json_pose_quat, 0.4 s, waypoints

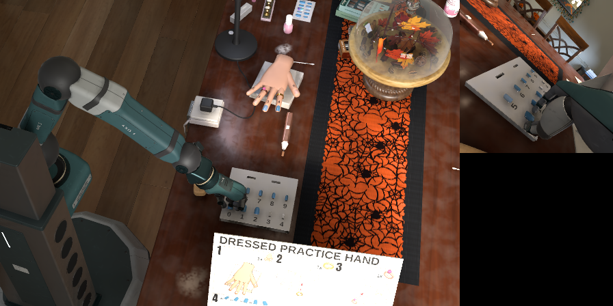R 127 -522 32, 0 -1 -100, 11 -99 1, 11, tips 15 28 124, 15 65 125, 6 43 74. Base. Camera -786 -795 1615, 55 17 -81, 33 -95 2
{"arm": {"position": [0.127, -0.522, 0.032], "rotation": [0.005, 0.999, 0.053, -0.002], "gripper": 0.011, "thumb": [0.015, 0.028, 0.124], "index": [0.015, 0.065, 0.125], "middle": [0.006, 0.043, 0.074]}, "base": [0.000, 0.000, 0.000]}

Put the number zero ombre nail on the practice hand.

{"arm": {"position": [0.127, -0.522, 0.029], "rotation": [0.006, 0.998, 0.056, -0.003], "gripper": 0.005, "thumb": [0.015, 0.033, 0.124], "index": [0.015, 0.061, 0.125]}}
